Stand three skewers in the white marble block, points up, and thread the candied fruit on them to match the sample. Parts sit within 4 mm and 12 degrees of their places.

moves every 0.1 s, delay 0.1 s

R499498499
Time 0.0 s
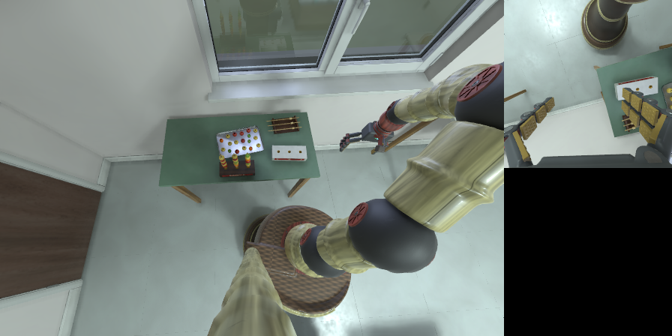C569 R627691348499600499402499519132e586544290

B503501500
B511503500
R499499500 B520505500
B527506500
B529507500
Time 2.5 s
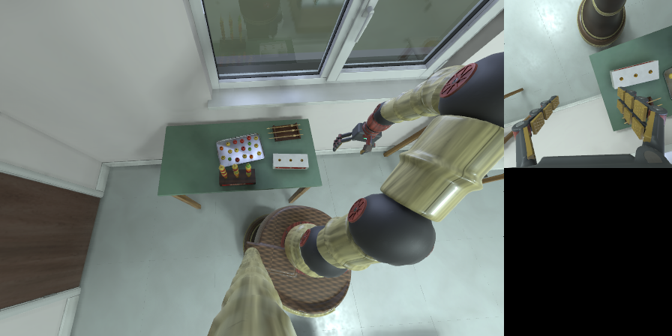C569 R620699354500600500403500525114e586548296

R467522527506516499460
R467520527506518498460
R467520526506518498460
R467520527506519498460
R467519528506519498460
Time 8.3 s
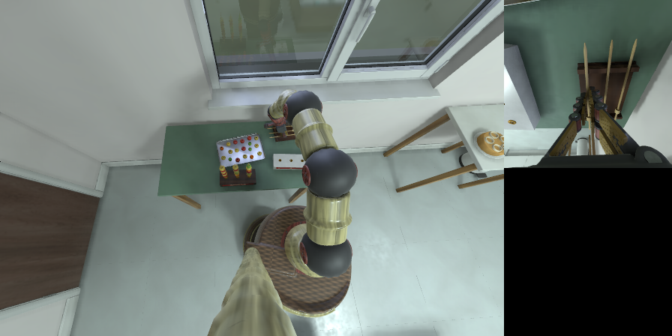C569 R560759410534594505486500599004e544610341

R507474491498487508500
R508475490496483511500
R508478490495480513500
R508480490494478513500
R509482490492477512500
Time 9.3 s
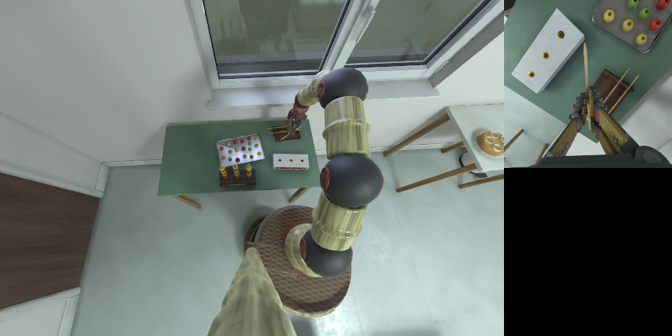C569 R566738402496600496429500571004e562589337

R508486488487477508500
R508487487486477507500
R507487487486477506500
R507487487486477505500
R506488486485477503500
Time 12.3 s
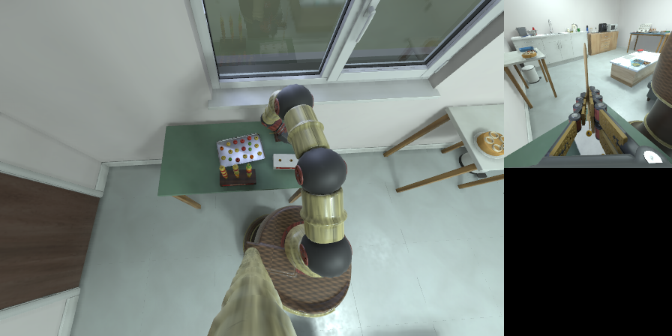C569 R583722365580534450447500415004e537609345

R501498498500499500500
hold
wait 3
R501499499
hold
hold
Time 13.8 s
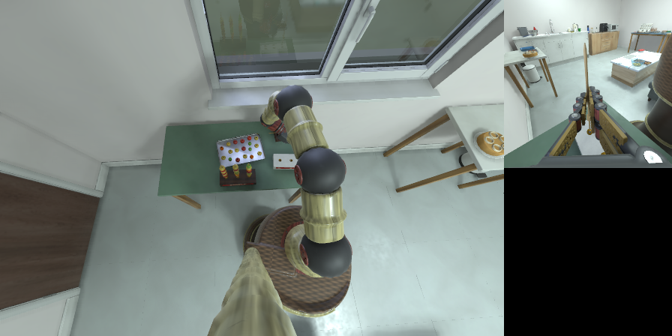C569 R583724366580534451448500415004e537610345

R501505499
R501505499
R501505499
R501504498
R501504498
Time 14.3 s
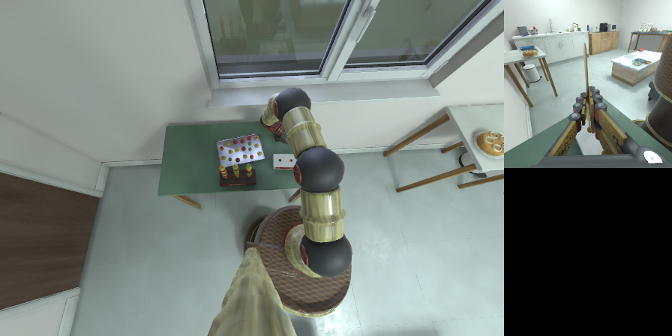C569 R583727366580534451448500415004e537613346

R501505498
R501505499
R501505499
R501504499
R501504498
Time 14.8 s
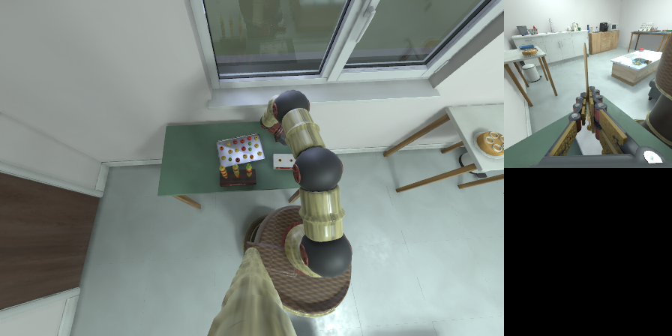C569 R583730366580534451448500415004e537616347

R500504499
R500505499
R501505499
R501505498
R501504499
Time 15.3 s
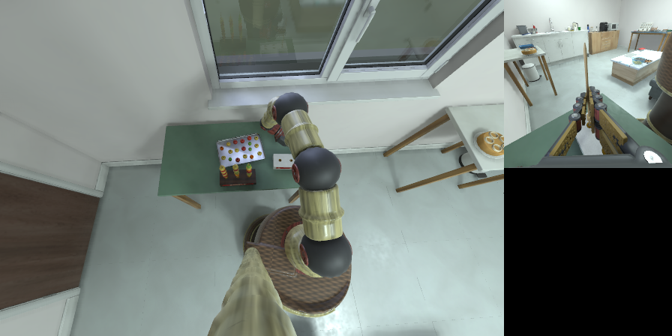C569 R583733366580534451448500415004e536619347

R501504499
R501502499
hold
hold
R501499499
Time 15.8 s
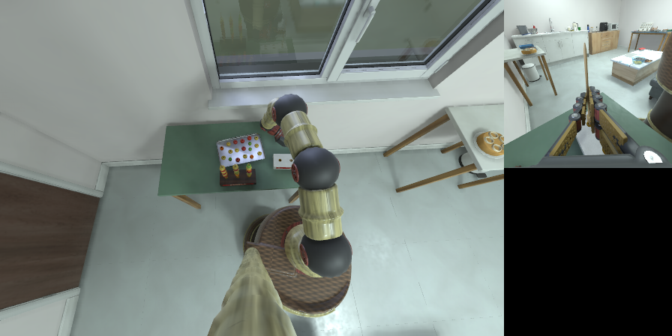C569 R583735367580534451448500415004e537621348

hold
hold
hold
R501498498
hold
R501498499500500500500
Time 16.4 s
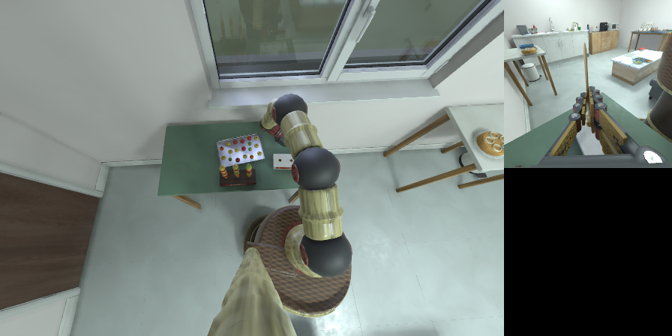C569 R583735366580534451448500415004e536620347

hold
R500498499500500500518
hold
hold
hold
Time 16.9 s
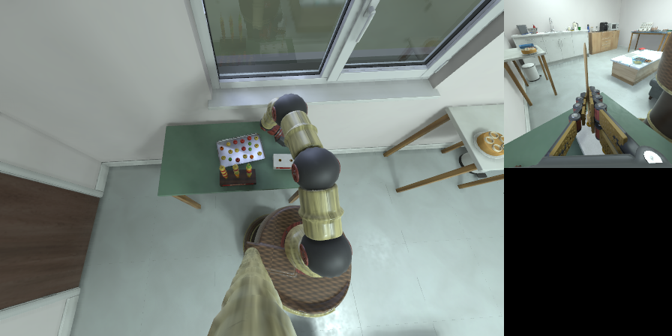C569 R583735366580534451448500415004e536620347

hold
hold
R501499499
R499499500
R495499502
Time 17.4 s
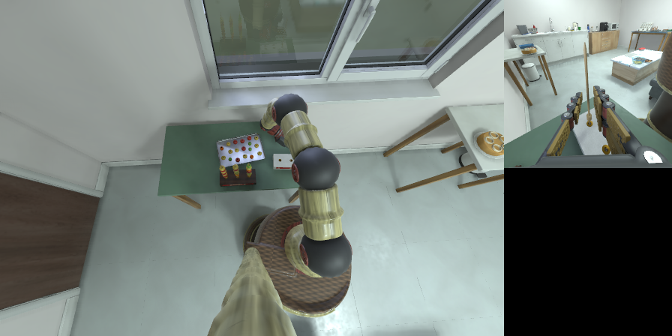C569 R583735366580534451448500414024e536620347

R488495506
R482491509501501500500
R480490512501502501500
R483491512502504503500
R486493512503508505500
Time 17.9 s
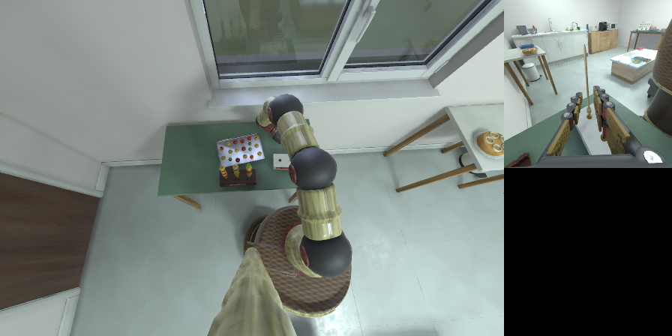C569 R576733370580534450447500415024e533621347

R488492514505512506500
R490494514506516508500
R492494515508519509500
R493495514510522510500
R494496513511523510500
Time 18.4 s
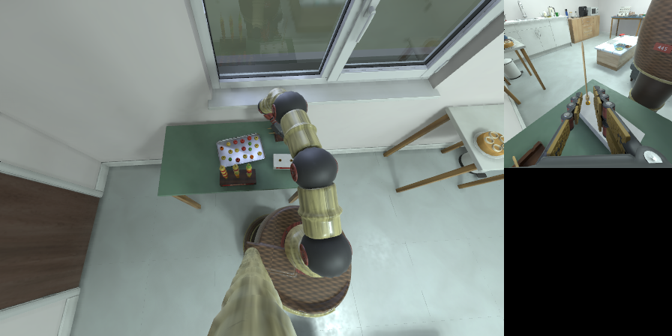C569 R570730378563547438430500429024e538620349

R495497513512522509500
R496498513512522508500
R496498513513522507500
R497498513514523506500
R497498513514523505500
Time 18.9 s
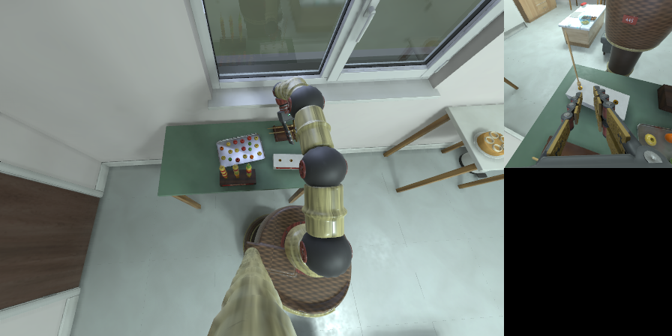C569 R566730385529568432408500461024e550615350

R497500512514522504500
R497500513514522503500
R497500513514522502500
R498501513515522500500
R498501512515522499500
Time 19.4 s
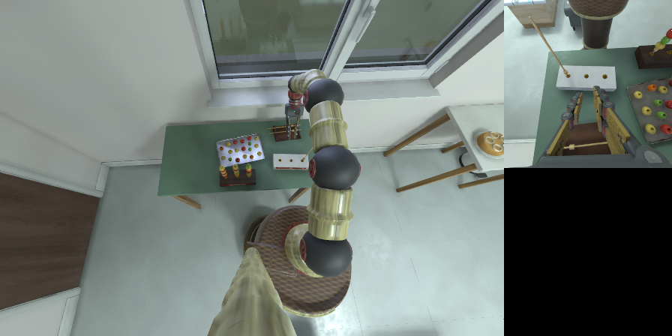C569 R564731393501584445400500499024e559606348

R498501511514522498500
R498501512514522498500
R498502513514522497500
R498503512514522495500
R497503512513522494500
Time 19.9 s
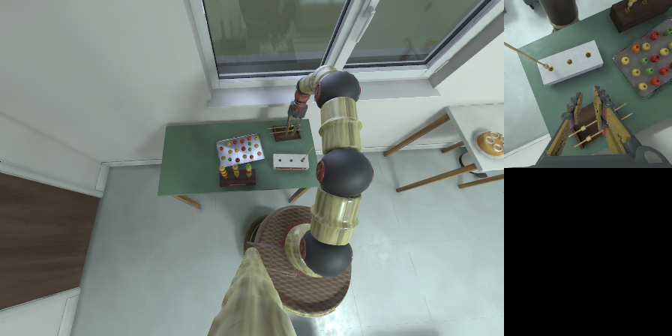C569 R562733400488595470407500537024e563596343

R497503512513522493500
R497503512512522492500
R497504512511522491500
R497505512510521491500
R497506512510521490500
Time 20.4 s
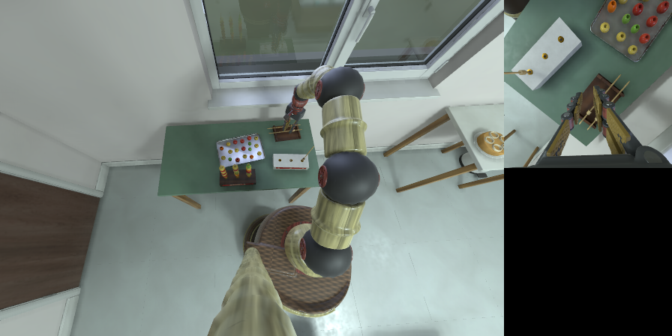C569 R561735407495600494429501570024e560589339

R497506512509522489500
R496507512508522488500
R497507513507521487500
R498509512506520487500
R498510512505518489500
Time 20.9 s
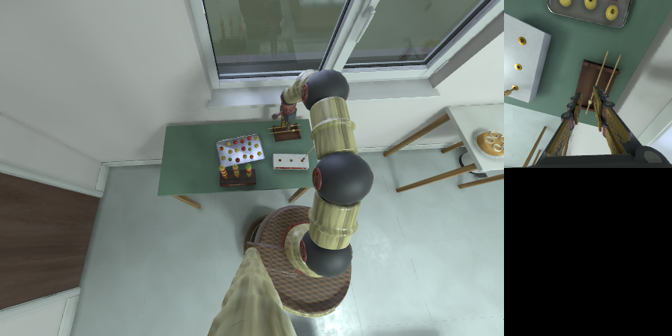C569 R559739414515599506460500592024e551592339

R499511511503516490500
R500512511502512492500
R500514509501509493500
R500514505501506496500
R500512502501503498500
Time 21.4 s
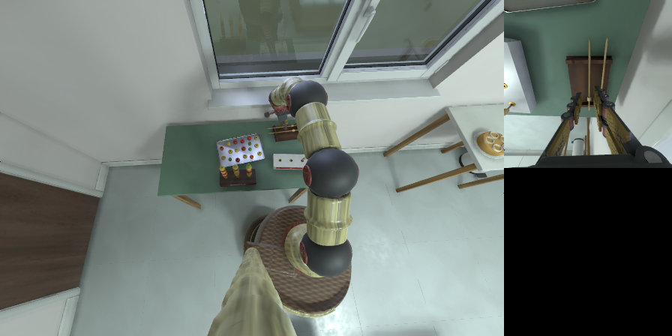C569 R559746420532595504485501599024e544605343

R501507500
R501503499
hold
hold
hold
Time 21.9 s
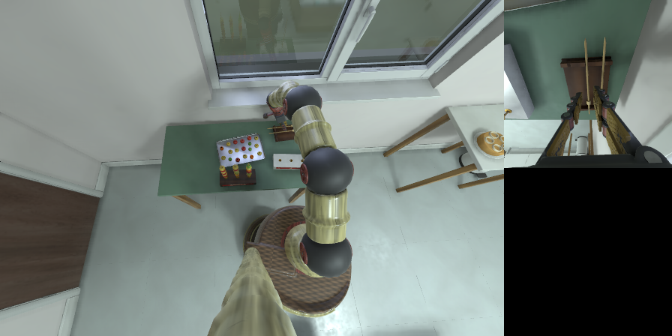C569 R559751421534594504488500599024e543610344

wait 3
R501500498
R501504498
R500511498
R500518499
R500522499
R501522499
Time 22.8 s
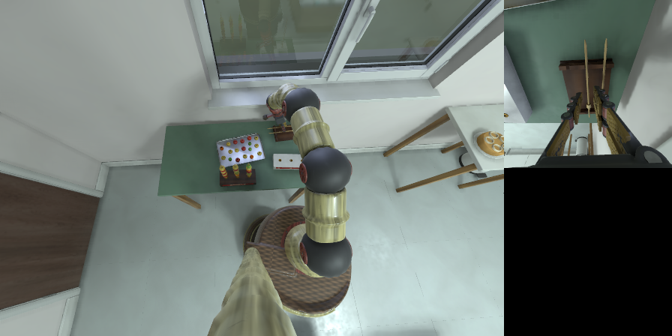C569 R559755421534594504488500599024e543613346

R501517499
R501511498501500500476
R501505498
hold
hold
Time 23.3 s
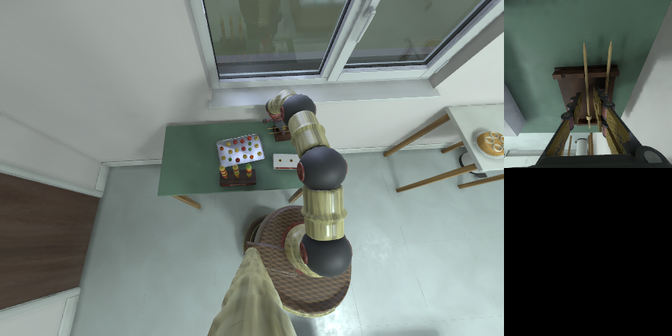C569 R559764421534594504488500599024e543621346

R500498499
hold
hold
hold
hold
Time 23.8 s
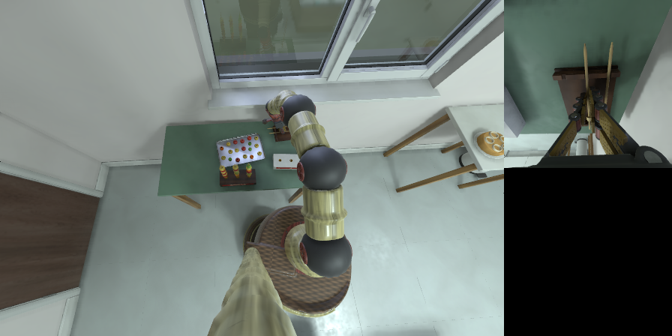C569 R559764421534594504488500599004e543621346

R501495499
R501490499
R501482498500499500500
R501475497500498501500
R502471495499495503500
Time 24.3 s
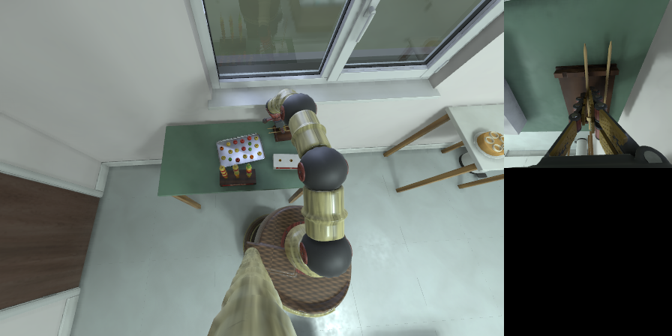C569 R559761420534594505487500599004e543618346

R503472493498492505500
R504474490497487508500
R505475488497483511500
R505477487495479513500
R505479486494478513500
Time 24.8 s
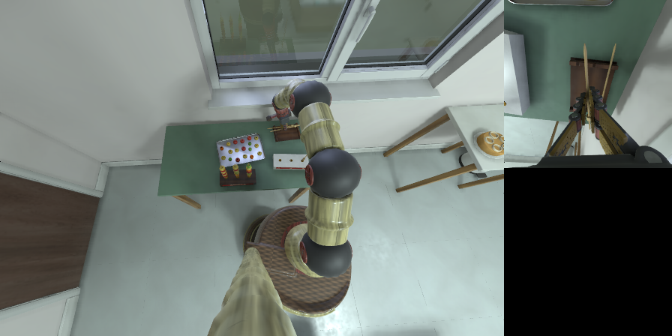C569 R560748417523597508469500595004e548602342

R505482487492477513500
R505483487491477513500
R504484487490477512500
R504484486490477511500
R504484485489477510500
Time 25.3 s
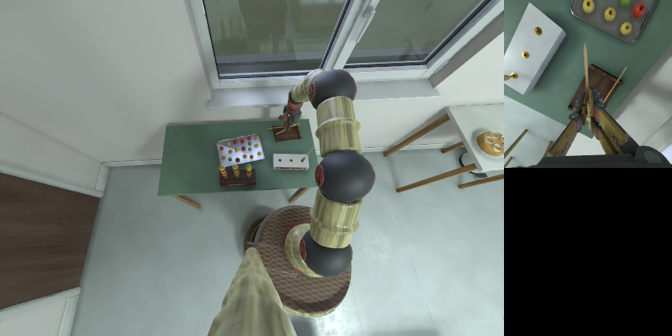C569 R561740411499600499435500576004e558592340

R504485485488477509500
R503486485487477508500
R504487485486477507500
R504486485486477506500
R503487484485477505500
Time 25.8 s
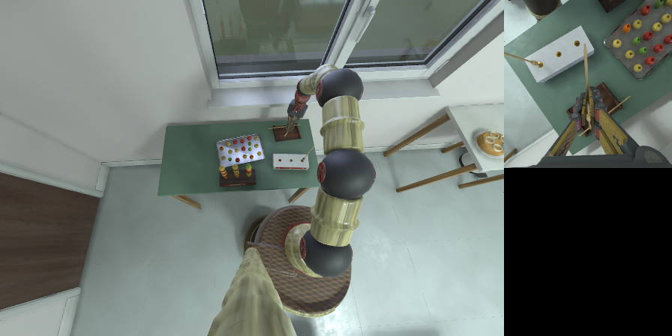C569 R562733404488596476410500545004e563595342

R502488483485477504500
R502488483484477503500
R502488483484477501500
R502489482485476500500
R501490482485476499500
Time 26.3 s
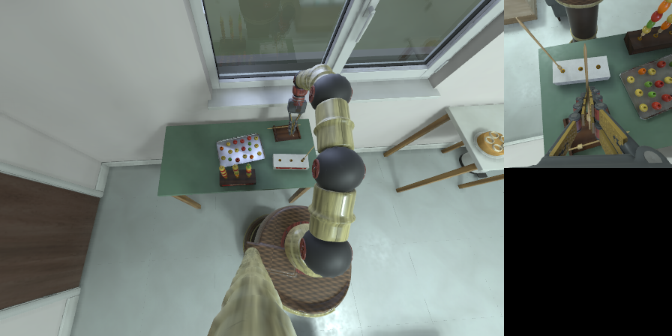C569 R563727397497586449400500506004e560603347

R501490481485477497500
R501490481485477496500
R501490481485477495500
R501491480486477494500
R501492480486476492500
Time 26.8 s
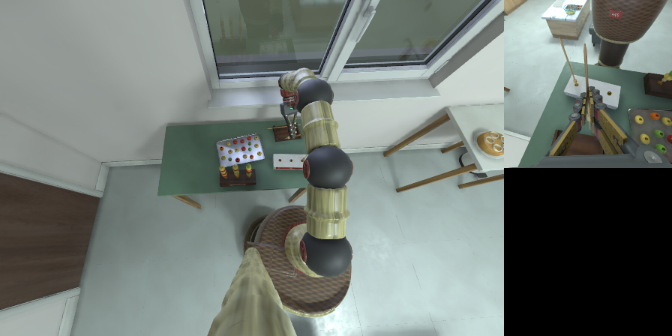C569 R564722388524571433406499466004e551609349

R501492479487476491500
R501493479488477491500
R501493479489478490500
R502493478490479490500
R502494477492481491500
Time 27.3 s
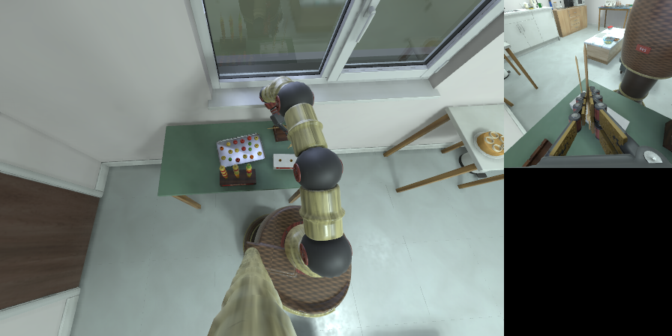C569 R565719378559551437427500432004e537609348

R502496476494484492500
R503499476496488494500
R503503478497492495500
R503507485498496497500
R502511492
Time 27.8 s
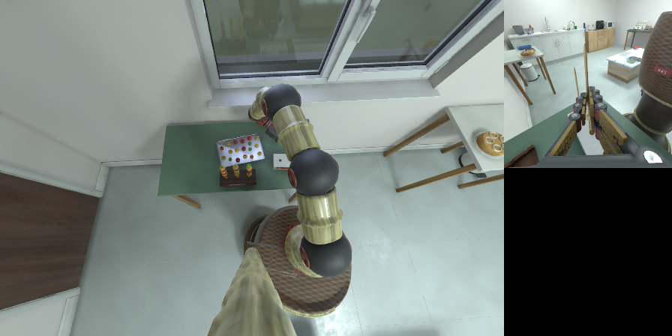C569 R566718367579536450447500415004e527607344

R501509497
R500504498
R500500498
hold
hold
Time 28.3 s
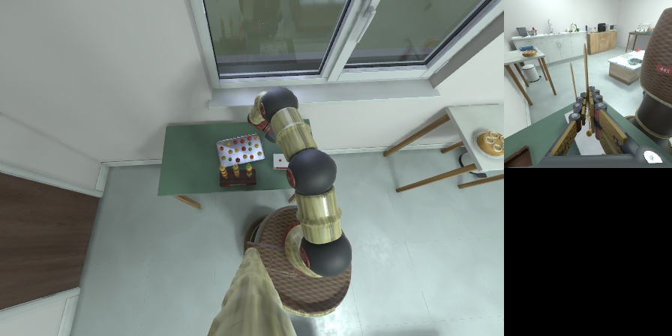C569 R566722365580534451447500415004e526610343

hold
hold
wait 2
R501499500
R501501501
R500503502
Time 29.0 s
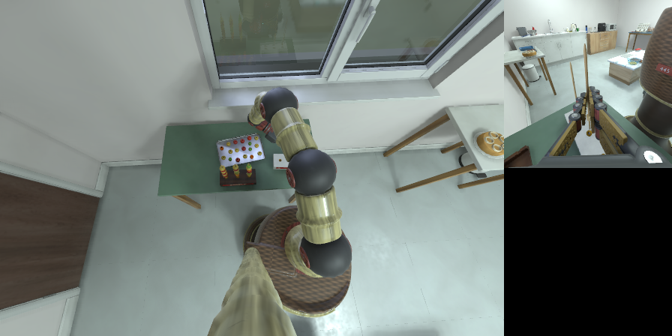C569 R566723366580534451447500415004e526610344

R500504501500499500500
R500504500
R501504500
R501504500
R501504499
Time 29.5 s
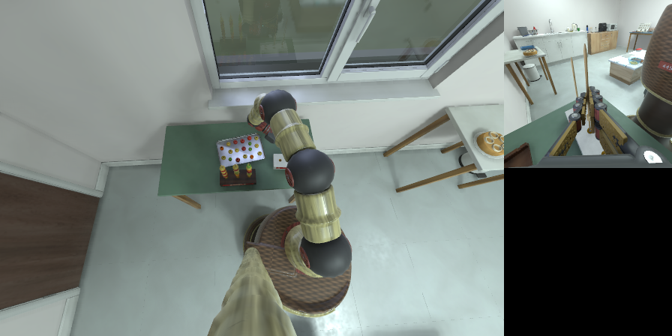C569 R566725367580534451448500415004e526613344

R501505499
R501505498
R501505498
R501504499
R501504499
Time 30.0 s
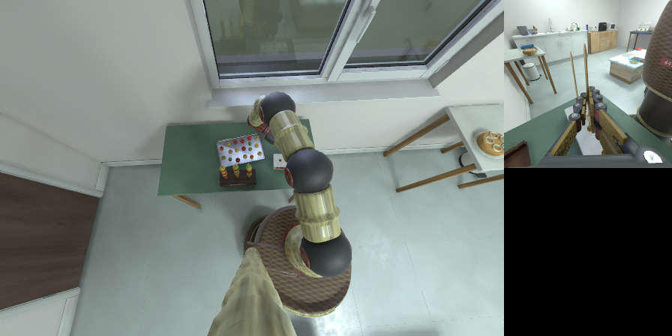C569 R566729367580534451448500415004e526616345

R501504499
R501505498
R500505499
R500504499
R501504499
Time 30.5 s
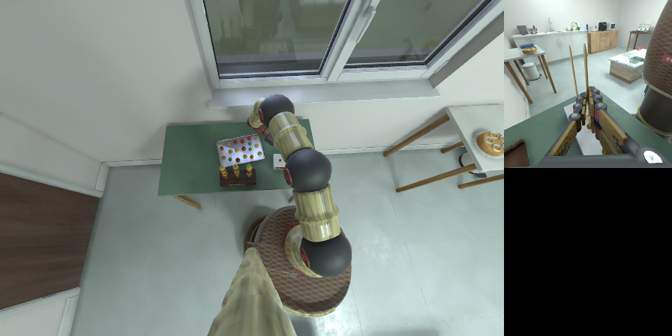C569 R566732367580534451448500415004e526619346

R501504498
R501505498
R501505499
R501504499
R501502499
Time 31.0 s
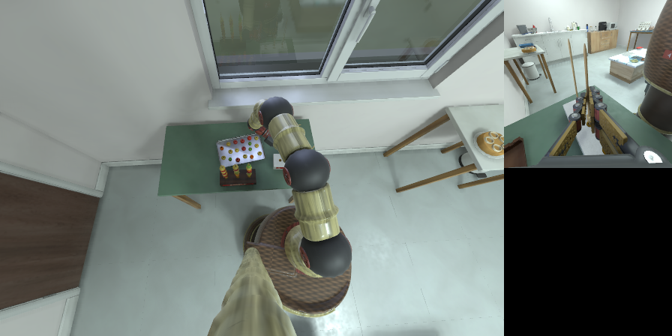C569 R566735367580534451448500415004e526622346

hold
hold
R501499499500500500500
hold
hold
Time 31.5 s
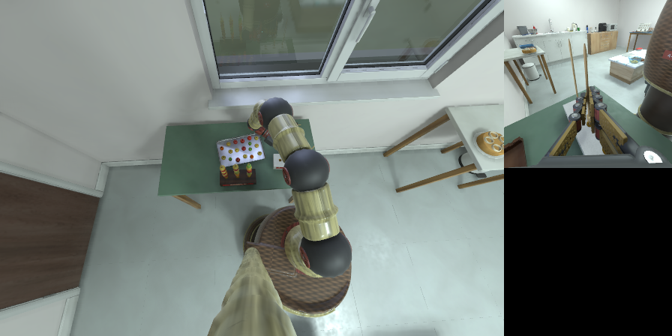C569 R566735367581533451448500415004e526623347

hold
R501498498
hold
R501498499500500500500
hold
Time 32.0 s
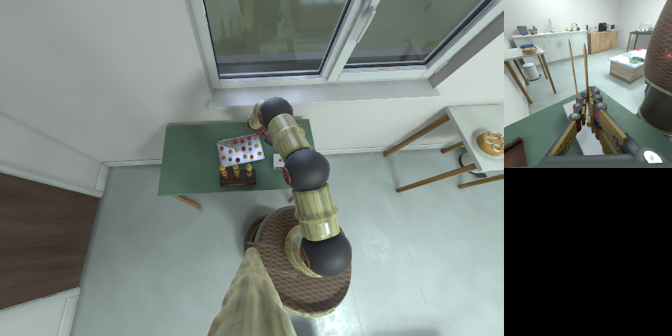C569 R566735367581533451448500415004e526622346

hold
R501498498500500500518
hold
hold
hold
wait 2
